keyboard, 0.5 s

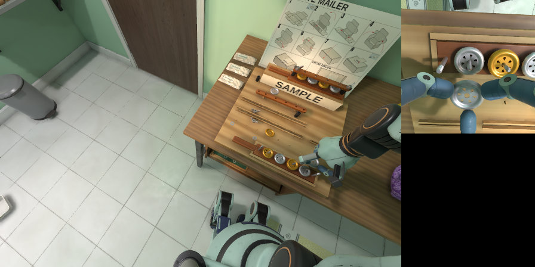R 372 532 136, 0 100 0, -55 0 83, 32, tips 0 -25 133, 20 12 132, -21 12 133. Base. Camera 615, 0 91 41, 100 0 0

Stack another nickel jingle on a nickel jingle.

> a6 r2 s10 e2 x15
